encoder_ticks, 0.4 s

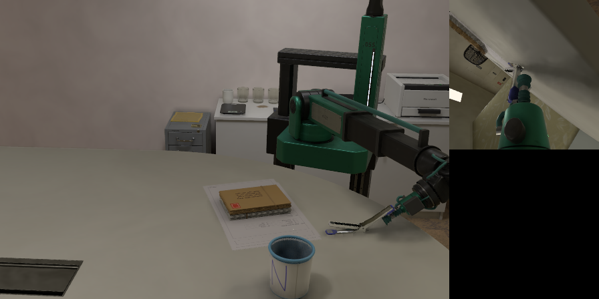R joints -37 94 169 150 -55 -98 27, 769 337 23, 41 -71 -57, 13 67 -73, 40. Torso joints 674. Camera 1837 384 598, -86 -36 -37, -39 92 0
1632,3120,169,150,1417,937,2354,40,674

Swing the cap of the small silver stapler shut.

1646,3132,169,150,1432,937,2333,40,674
